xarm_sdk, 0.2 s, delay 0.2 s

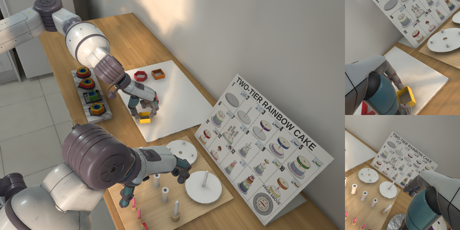R 518 -584 1126, 0 0 -100, 100 0 0, 119, tips 21 -14 152, 30 130 154, 6 130 155. L 726 -161 900, 2 -1 -100, -93 36 -2, 22, tips 21 -28 153, 22 -87 154, 9 -54 88. Base. Camera 339 -887 1711, 42 58 -70, 84 -54 6
right.set_servo_cartesian([518.3, -583.8, 1125.7, 180.0, 0.0, 90.0])
right.set_gripper_position(850)
right.move_thumb(21.3, -13.7, 151.9)
right.move_index(29.9, 129.6, 153.6)
right.move_middle(5.8, 130.3, 154.5)
left.set_servo_cartesian([726.3, -160.5, 900.0, -178.7, 0.0, -111.4])
left.set_gripper_position(155)
left.move_thumb(21.1, -28.2, 152.9)
left.move_index(22.3, -87.0, 154.1)
left.move_middle(9.0, -53.8, 87.5)
base.move(0.0, 0.0, 0.0)

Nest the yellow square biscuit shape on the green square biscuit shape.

right.set_servo_cartesian([518.1, -583.7, 1125.9, 179.9, 0.0, 90.0])
right.move_thumb(21.2, -13.5, 151.9)
right.move_index(30.0, 129.5, 153.6)
left.set_servo_cartesian([718.4, -147.4, 939.7, -178.6, -0.1, -110.4])
left.set_gripper_position(50)
left.move_thumb(21.5, -36.5, 151.5)
left.move_index(23.1, -78.8, 152.6)
left.move_middle(9.1, -53.8, 81.5)
base.move(-0.1, 0.0, 0.0)
